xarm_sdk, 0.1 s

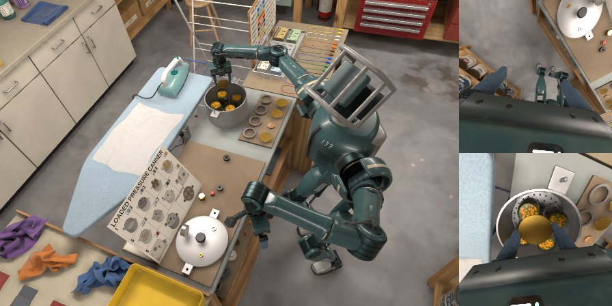R 370 -674 199, -1 1 -100, -99 10 1, 64. L 440 288 422, 0 0 -100, 0 -100 0, 110. Base. Camera 527 724 1409, -5 -61 -79, -97 23 -11
right.set_servo_cartesian([370.2, -674.1, 199.0, 179.6, 0.5, -95.8])
right.set_gripper_position(495)
left.set_servo_cartesian([440.2, 288.3, 422.4, 179.8, 0.3, 0.0])
left.set_gripper_position(850)
base.move(0.0, 0.0, 0.0)

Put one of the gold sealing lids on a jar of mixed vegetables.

right.set_servo_cartesian([381.8, -688.0, 187.8, 179.8, -0.2, -95.8])
right.set_gripper_position(461)
left.set_servo_cartesian([440.2, 288.3, 422.3, 179.8, 0.3, 0.0])
